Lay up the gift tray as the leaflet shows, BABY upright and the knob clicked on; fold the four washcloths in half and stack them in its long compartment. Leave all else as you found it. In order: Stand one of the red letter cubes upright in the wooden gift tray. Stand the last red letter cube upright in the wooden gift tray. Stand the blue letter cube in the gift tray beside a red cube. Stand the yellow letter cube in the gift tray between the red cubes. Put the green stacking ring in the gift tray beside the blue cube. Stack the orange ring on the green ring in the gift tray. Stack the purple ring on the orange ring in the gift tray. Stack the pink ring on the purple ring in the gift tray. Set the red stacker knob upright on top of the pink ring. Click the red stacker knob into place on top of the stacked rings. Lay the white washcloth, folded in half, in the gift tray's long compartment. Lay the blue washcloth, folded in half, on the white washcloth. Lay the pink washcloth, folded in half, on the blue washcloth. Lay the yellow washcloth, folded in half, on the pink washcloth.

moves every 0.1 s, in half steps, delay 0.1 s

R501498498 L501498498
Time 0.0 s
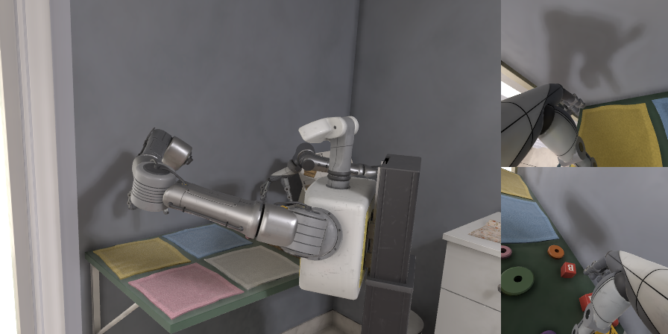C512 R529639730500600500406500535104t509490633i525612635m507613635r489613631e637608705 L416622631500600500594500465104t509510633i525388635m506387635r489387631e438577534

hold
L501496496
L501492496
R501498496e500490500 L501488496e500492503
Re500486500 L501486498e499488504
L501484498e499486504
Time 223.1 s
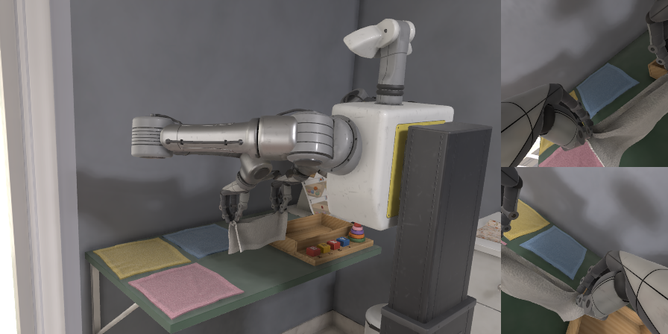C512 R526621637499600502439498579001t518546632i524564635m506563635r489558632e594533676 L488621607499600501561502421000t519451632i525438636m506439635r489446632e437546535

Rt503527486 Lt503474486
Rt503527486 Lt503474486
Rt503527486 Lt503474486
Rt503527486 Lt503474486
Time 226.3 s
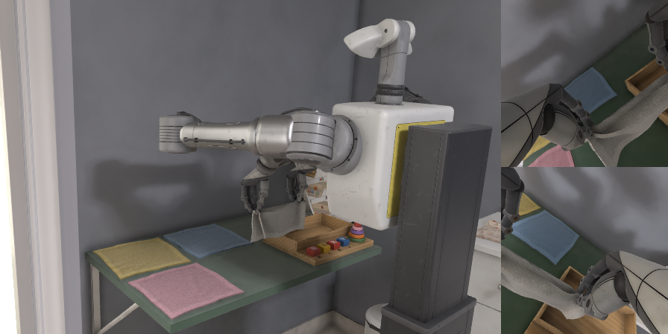C512 R544617657508599489437513576000t518547632i524564635m506562635r489558632e626520677 L507617627508599489563487424000t519451632i525438636m506439635r489446632e450547562

R553498544t503526486 L554498542499500497500t503474486
R554496542t503526486 L552498541t503474486
R555498541498500499500t503526486e560486483 L552498541499500497500t503474486
R555498541t503526486 L555498541t503474486
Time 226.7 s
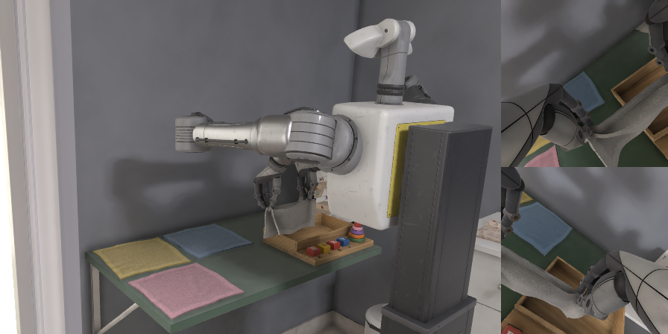C512 R555617667510599488437515576000t518547632i524564635m506562635r489558632e641519675 L518617637509599488563485424000t519451632i525438636m506439635r489446632e459549573

R555498541499500497500t503526487 L554500538t503474486
R556498539499500497500t503526487 L555500536500498500500t503474486
R557498537t503526486 L557498537t503474486e554510542
R557498537t503526486m500490496e550490476 L557496537501500498500t503474486e556512539
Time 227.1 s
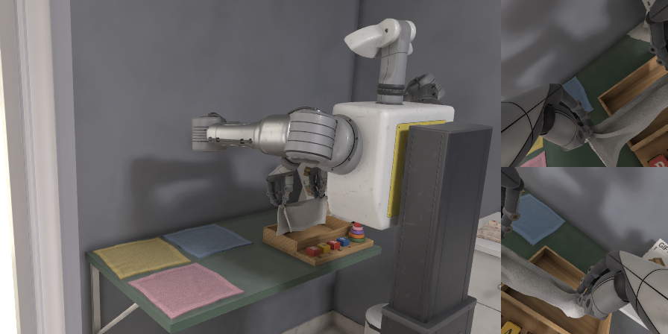C512 R566617676511599487437517576000t518547632i524564635m506562635r489558632e653516670 L529617645510599487563483424000t519451632i525438636m506439635r489446632e470550583

R558498535t503526486 L558498535t503474486e555508536
R559496534t503526486i498480492 L557498533t503474486e558504535
R561502530t503527486e552508473 L559504529t503474486e561508535
R558508524t503527486r500499500 L559506522t503474486e559512529
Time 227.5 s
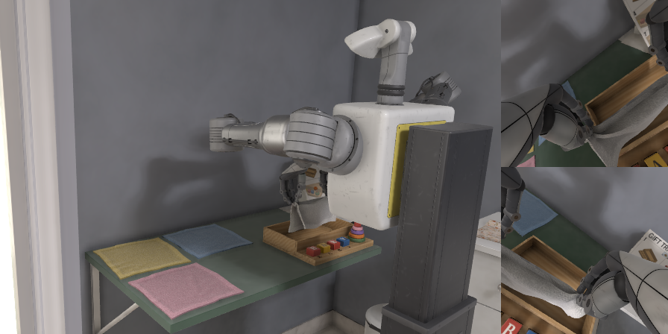C512 R578617683511599487437517576000t518547632i524564635m507562635r489558632e664515665 L541617653511598486563483425000t519451632i525438636m506439635r489446632e481551590

R555522510t503527487 L554520507t503474486
R543534496t503526487 L541536494502500501500t503474486
R523546489502500501500t503526486m499490495 L523548489503500502500t503474486
R512552488503500502500t503527486i498479491m499489495r500499500 L512552488t503474486
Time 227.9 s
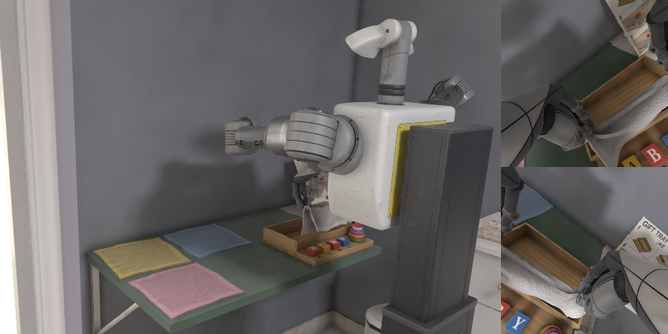C512 R589622687511599487437517576000t518548632i524564635m507562635r489557632e672517660 L552622656510599487563483425000t519451632i525438636m506439635r489446632e491554595

R504548490t503527486 L504548490503500502500t503474486
R502538492503500502500t503527486 L501538494t503474486
R503526495t503526486 L503526495t503474486
R503518495t501519489r500499500 L503516495502500501500t503474486
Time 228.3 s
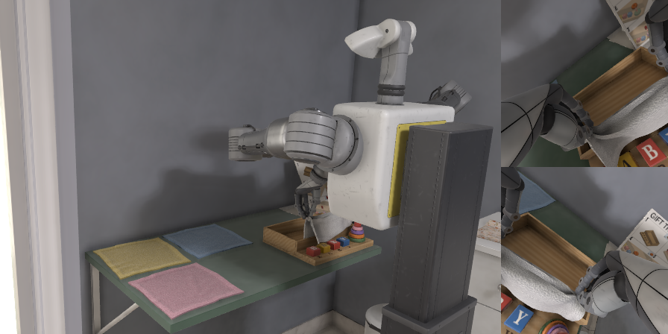C512 R591632685510599489437515576000t520556629i526561635m506555633r489556632e671522662 L554632655509599488564485424000t519451632i525438636m506439635r489446632e494559595

R500508496t501519490 L500508496t503474486
Rt498488506i498499501m500504504r500497500 Lt503474486
Rt498490506i498496501m500501504r499500500 Lt503474486
Rt498491504 Lt503474486
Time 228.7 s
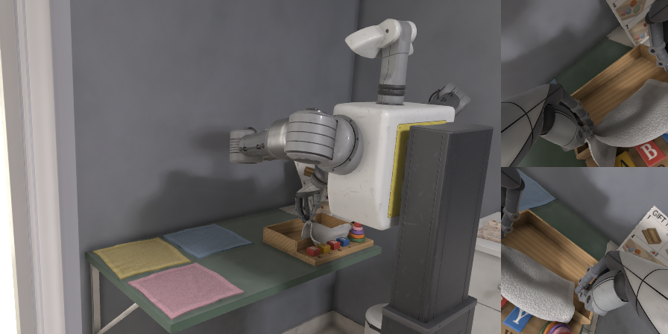C512 R591634685509599489437514576000t520555630i526562635m506554633r489555632e671524663 L554634655508599489564486424000t519451632i525438636m506439635r489446632e494560595

Rt499497501i499494498m500501500 Lt503474486
Rt500501499i499495498m500499499 Lt503474486
Rt500502499 Lt503474486
Lt503474486
Rt500502500 Lt503474486
R499498497500496500500t499498501i500499500m500504501r500504500 Lt503474486
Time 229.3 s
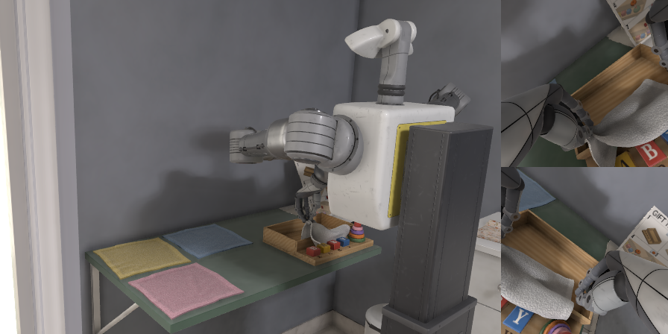C512 R591634685509599489437514576000t518549633i525559636m506554635r488556632e671524663 L554634655508599489564486424000t519451632i525438636m506439635r489446632e494560595

R499498497499492502500t497483502i501512501m501515502r500514501 Lt503474486
R500496500501486503500t495473501i502523500m500527502r501524501 Lt503474486
R500496500500480504500t495468500i499523500m500526500r501525500 Lt503474486
R498494499499474506500i499519499 Lt503474486
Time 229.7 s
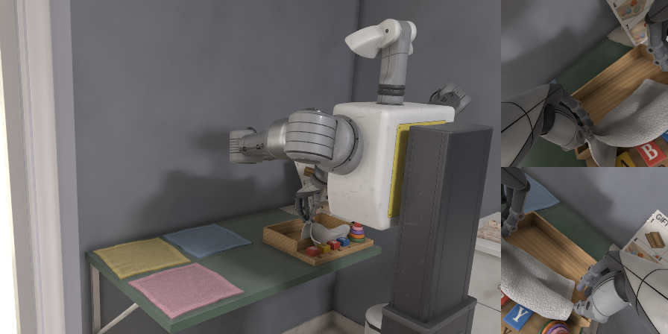C512 R591634685509599490433514573018t516535635i526570637m507568636r488569633e671524662 L554634655508599489564486424000t519451632i525438636m506439635r489446632e494560595

R497494501498468508500m500511499r500511499 Lt503474486
R498496503496464507500 Lt503474486
R498496503496462507500 Lt503474486
R497496501496462507500 Lt503474486
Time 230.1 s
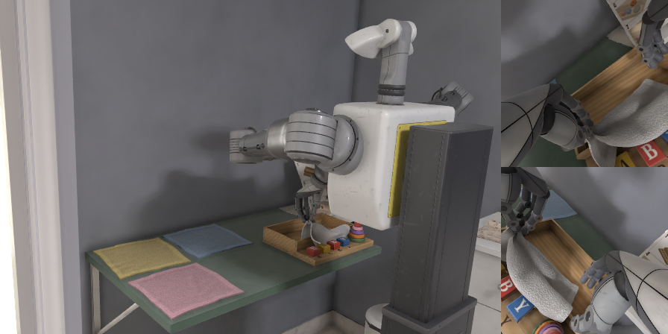C512 R590634686507599489416511553059t512513634i525589636m506588636r489588632e672523662 L554634655508599489564486424000t519451632i525438636m506439635r489446632e494560595

R497498501496464507500 Lt503474486
R496498500494464506500 Lt503474486
R496498502494464506500 Lt503474486
R494494506494464506500e450484524 Lt503474486
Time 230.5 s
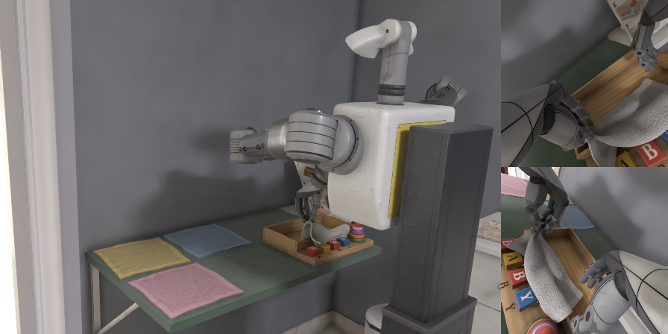C512 R590634687505599487405508529059t512513634i525589636m506589636r489589632e668519664 L554634655508599489564486424000t519451632i525438636m506439635r489446632e494560595

R498498503493464503500e464504520 Lt503474486
R504504498493462500500 Lt503474486
R500502500492462502500e469522521 Lt503474486
R496500500491462504500 Lt503474486
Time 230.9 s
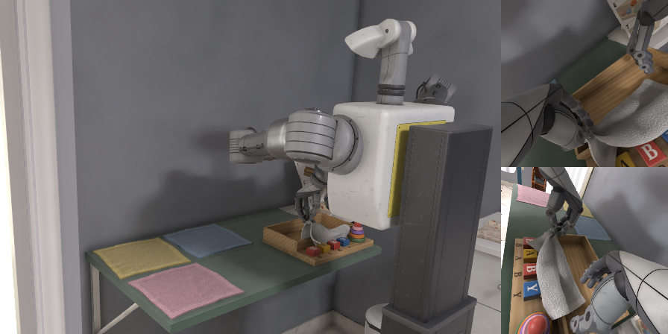C512 R589634688506599485400507506059t512513634i525589636m506589636r489589632e660517667 L554634655508599489564486424000t519451632i525438636m506439635r489446632e494560595

R496502500490464501500e469528521 Lt503474486
R496502500490464501500 Lt503474486
R496504500490464501500e467534520 Lt503474486
R495504501492464502500 Lt503474486
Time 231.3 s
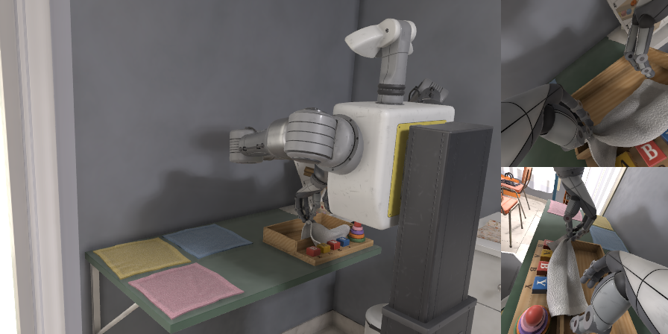C512 R589634688509598481402504479059t512513634i525589636m506589636r489589632e655521671 L554634655508599489564486424000t519451632i525438636m506439635r489446632e494560595

R495504501491464499500e466536517 Lt503474486
R496504500491464499500 Lt503474486
R497506498492466498500e465540516 Lt503474486
R494504499494470499500 Lt503474486
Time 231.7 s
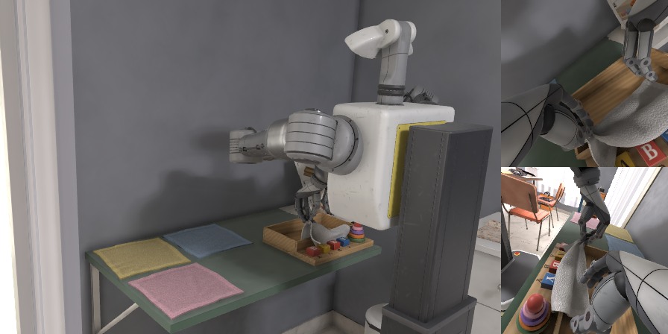C512 R588636689514596477413501451059t512513634i525589636m506589636r489589632e648527674 L554634655508599489564486424000t519451632i525438636m506439635r489446632e494560595

R496504500494476499500e475538510 Lt503474486
R497500498497482498500 Lt503474486
R499502497497486498500e485526505 Lt503474486
R499500497498490499500 Lt503474486
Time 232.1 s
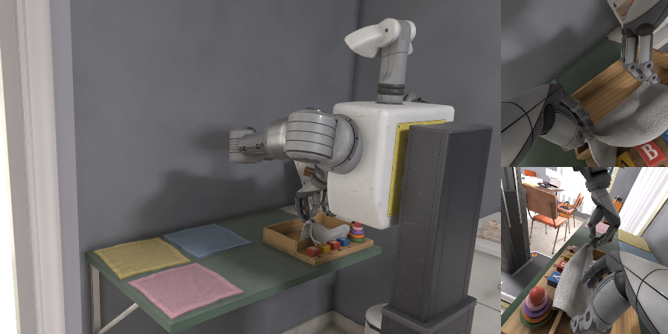C512 R588637689519595477422500438059t512513634i525589636m506589636r489589632e644533676 L554634655508599489564486424000t519451632i525438636m506439635r489446632e494560595

Lt503474486
Lt503474486
Lt503474486
Lt503474486
Lt503474486
Lt503474486
R498496496 Lt503474486
R496496495 Lt503474486
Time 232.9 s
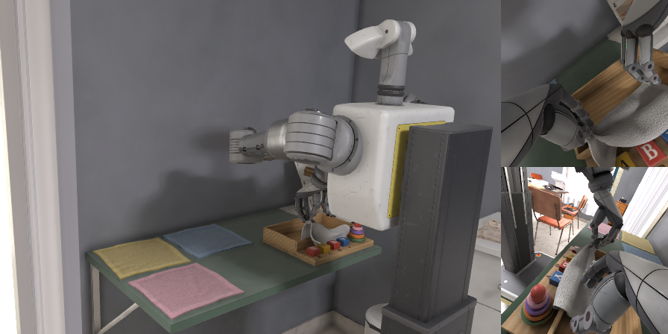C512 R587637689520595476424500435059t512513634i525589636m506589636r489589632e643535676 L554634655508599489564486424000t519451632i525438636m506439635r489446632e494560595

Lt503474486
Lt503474486
Lt503474486
Lt503474486
Rt500497500i499504500m500493498r500498499 Lt503474486
Rt498490501i496512501m499476486r499481493 Lt503474486
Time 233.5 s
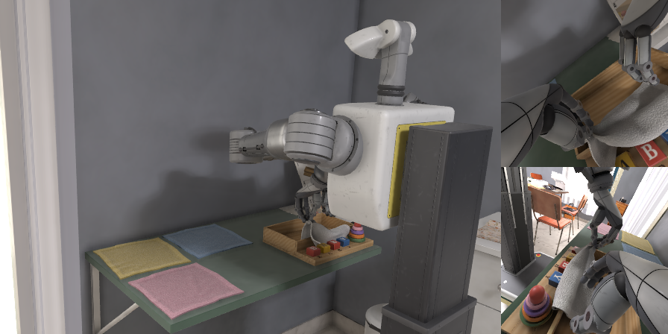C512 R587637689520595476424500435059t512513634i525589636m506589636r489589632e643535676 L554634655508599489564486424000t519451632i525438636m506439635r489446632e494560595

Rt497482500i494519500m499463467r499460473 Lt503474486
Rt497481499i493516499m500467454r500459453 Lt503474486
Rt498487498i495511498m501482464r500475453 Lt503474486
Rm501495482r500493470 Lt503474486
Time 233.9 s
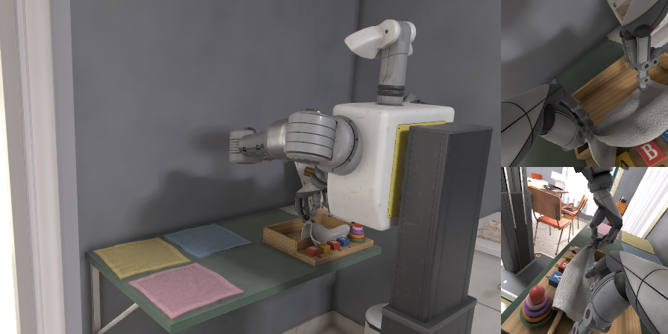C512 R587637689520595476424500435069t509493634i518609636m506549595r488545594e643535676 L554634655508599489564486424000t519451632i525438636m506439635r489446632e494560595

Rm501498493r501501488 Lt503474486
Rm500500495r501500494 Lt503474486
R500498496t500501500i500498500r501500496 Lt503474486
R500502496t501505501i500494501 Lt503474486
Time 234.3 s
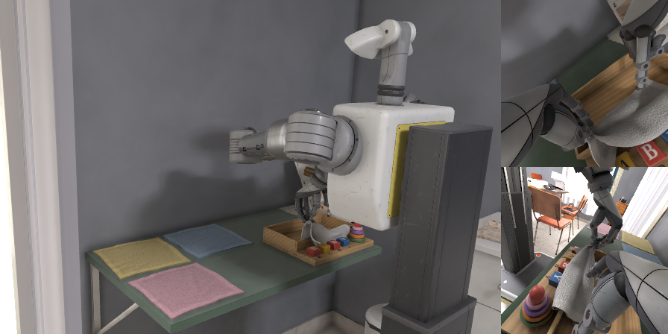C512 R587637689520595476424500435072t509490633i516611635m507546582r489543573e643535676 L554634655508599489564486424000t519451632i525438636m506439635r489446632e494560595

R503508495t501508500i500492500 Lt503474486
R503512495t502510500i500493499 Lt503474486
R503512495499502502500t502510500 Lt503474486
R500510496t502510500i500495499 Lt503474486
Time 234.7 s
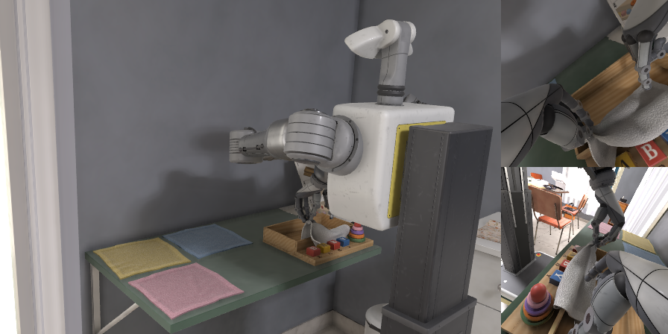C512 R587639688520595476424500435056t510500634i517599636m506547581r489543571e643536676 L554634655508599489564486424000t519451632i525438636m506439635r489446632e494560595

R501510494t502510500i500493500 Lt503474486
R501512494t502511500i500490500 Lt503474486
R500512496499500502500t502511500i500489500 Lt503474486
R500512496t502511500i500489500 Lt503474486
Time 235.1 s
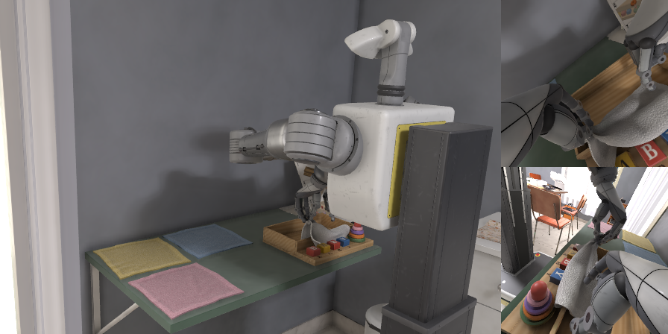C512 R588642688519595475423499436039t512513634i517590635m506547581r489543571e643538676 L554634655508599489564486424000t519451632i525438636m506439635r489446632e494560595

R500512496t502509500i500489500 Lt503474486
R502512497t501508500i499489500 Lt503474486
R500510496500500500500t501506500i500495500 Lt503474486
R500510496t501505501i500495500 Lt503474486
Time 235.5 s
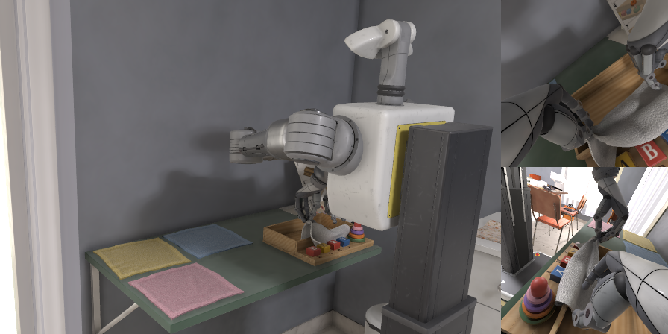C512 R588645688518595475423498436021t514524634i516577636m506546580r489543571e642540677 L554634655508599489564486424000t519451632i525438636m506439635r489446632e494560595

R500512496t499500500i500495499m500501499 Lt503474486
R502512497t500506499i501488498m500500497r500501498 Lt503474486
R502510497499500502500t500501500i499499500m500501500r500501500 Lt503474486
R499504497t500505499i500498500m500500501 Lt503474486
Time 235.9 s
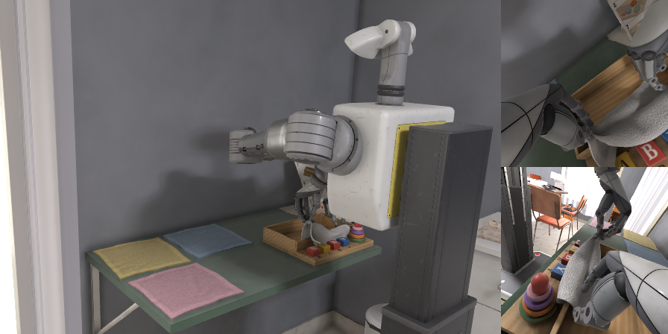C512 R588647687518595474423497436016t515527634i517571635m506547579r489543571e641542677 L554634655508599489564486424000t519451632i525438636m506439635r489446632e494560595

Rt500499501i499505501 Lt503474486
Lt503474486
Lt503474486
Lt503474486
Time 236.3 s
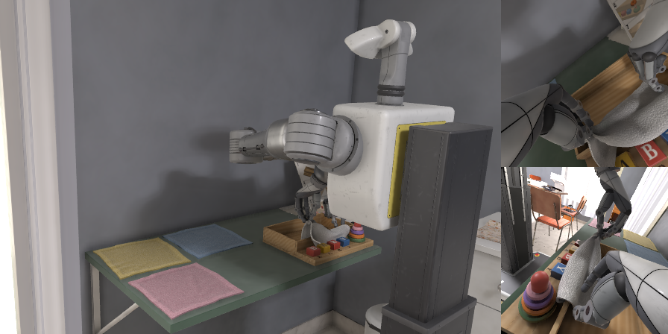C512 R588648687517595474423497436015t515528635i516573635m507547580r489544571e641543677 L554634655508599489564486424000t519451632i525438636m506439635r489446632e494560595

Lt503474486
Lt503474486
Lt503474486
Lt503474486
Lt503474486
Lt503474486
Lt503474486
Lt503474486
Lt503474486
Lt503474486
R499500497 Lt503474486
R499504497 Lt503474486
R500506496 Lt503474486
R502508497 Lt503474486
R501510498 Lt503474486
